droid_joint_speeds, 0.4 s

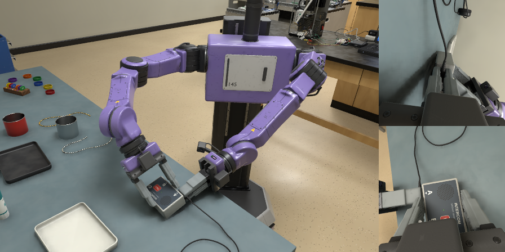R joints 96 42 81 52 106 78 124, 700 -273 50, 29 54 -79, 64 -72 -26, 65. L joints 103 -15 40 54 -45 18 84, 682 -216 35, 63 -73 -25, 17 -19 97, 8. Torso joints 635. Camera 1271 -192 578, -86 -3 -50, -5 100 2

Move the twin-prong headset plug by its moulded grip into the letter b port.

[0.01, 0.01, 0.00, 0.03, 0.00, -0.01, 0.02, 0.42, 0.10, 0.05, -0.04, 0.18, 0.06, 0.11, -0.07, 1.00, 0.000]
